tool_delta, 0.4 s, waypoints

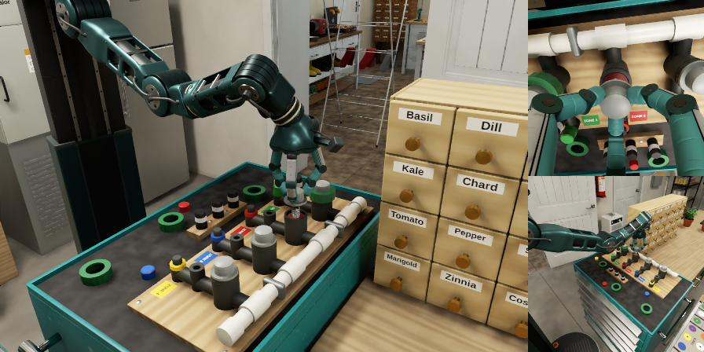R 48 390 754, 0 100 0, -95 0 -31, 27, tips 0 -22 152, 19 11 152, -19 11 152. Base. Camera 504, -2 42 91, 100 4 0

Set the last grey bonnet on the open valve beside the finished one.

R500500514501499500485t500514494i482489491m519490490 B500500500
